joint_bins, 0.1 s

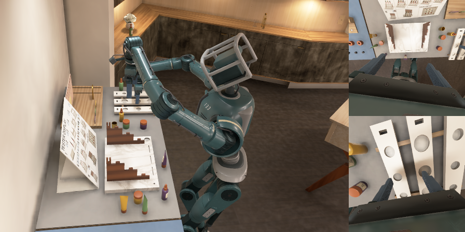R joints 90 57 -105 68 96 -73 -5, 536 -438 64, 5 2 -100, 27 -96 0, 78. L joints 124 15 -86 64 116 -115 56, 466 82 451, 0 0 -100, 0 -100 0, 110. Torso joints 437. Base. Camera 231 1291 1188, 2 -82 -58, -99 -10 10

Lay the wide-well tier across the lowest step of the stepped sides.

122 123 130 109 131 127 114 180 128 128 128 128 128 128 128 255 128 128 128 128
